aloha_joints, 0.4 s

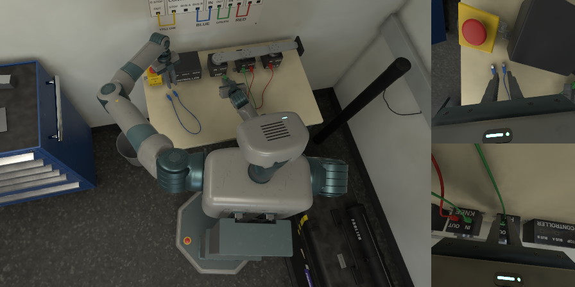R joints 20 -1 -36 92 -11 -60 26, 706 40 42, 77 20 -60, -25 97 -1, 15. L joints 63 41 -71 74 84 -91 -111, 640 316 81, -20 -16 -97, 64 -77 0, 24. Torso joints 853. Base. Camera -160 185 1395, 35 -7 -93, 2 -100 8
[1.102, 0.716, -1.233, 1.286, 1.473, -1.580, -1.931, 0.19, 0.347, -0.019, -0.633, 1.604, -0.193, -1.043, 0.461, 0.12, 0.853, 0.000, 0.000, 0.000]

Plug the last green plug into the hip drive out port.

[1.102, 0.717, -1.233, 1.287, 1.472, -1.579, -1.930, 0.19, 0.356, -0.025, -0.631, 1.588, -0.193, -1.040, 0.461, 0.00, 0.853, 0.000, 0.000, 0.000]
